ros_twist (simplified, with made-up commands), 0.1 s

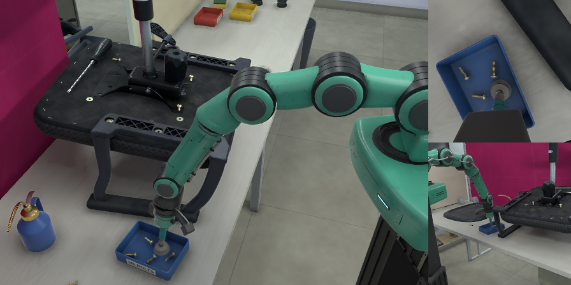R 572 -160 -6, 16 -3 -99, -80 -59 -11, 0. Camera 545 613 994, -12 -77 -63, -99 16 0

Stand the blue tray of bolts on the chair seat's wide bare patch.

twist: {linear: {x: 0.008, y: -0.007, z: 0.008}, angular: {x: 0.00, y: 0.00, z: 0.00}}
gripper: {position: 0.000}
